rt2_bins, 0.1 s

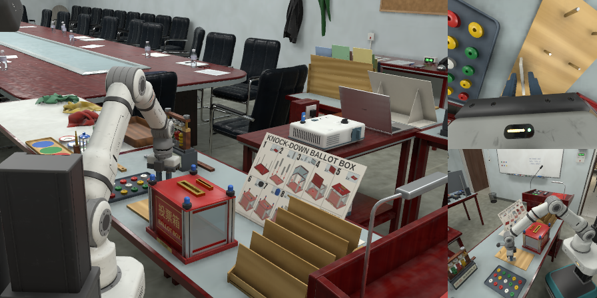R 651 -108 50, 0 0 -100, -32 -95 0, 24. Base. Camera -964 -350 755, 95 1 -32, 2 -100 2

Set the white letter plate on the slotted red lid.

0 128 128 128 128 128 128 255 128 128 128
